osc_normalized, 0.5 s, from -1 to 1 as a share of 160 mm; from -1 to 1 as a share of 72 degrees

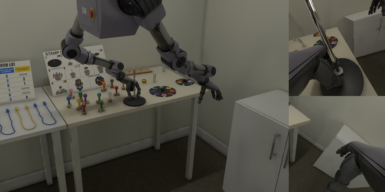R 604 17 890, 0 0 -100, 100 0 0, 96, tips 15 -12 123, 26 105 124, 5 106 125, -16 106 122, -40 102 103. L 309 360 842, 4 -36 -93, -99 -13 1, 33, tips 15 -23 124, 23 -71 126, 5 -71 125, -11 -40 66, -27 -37 59. Base. Camera -495 -1166 1608, 45 79 -41, 87 -49 1

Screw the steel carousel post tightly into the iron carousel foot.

[0.000, 0.000, 0.000, 0.000, 0.000, 0.000, -1.00, 0.000, 0.000, 0.000, 0.000, 0.000, 0.000, 0.000, 0.000, 0.000, 0.000, 0.000, 0.000, 0.000, 0.000, 0.000, -0.005, 0.000, 0.002, 0.003, -0.005, 0.407, 0.31, 0.000, 0.000, 0.000, 0.000, 0.000, 0.000, 0.000, 0.000, 0.000, 0.000, 0.000, 0.000, 0.000, 0.000, 0.000, 0.000, 0.000, 0.000]
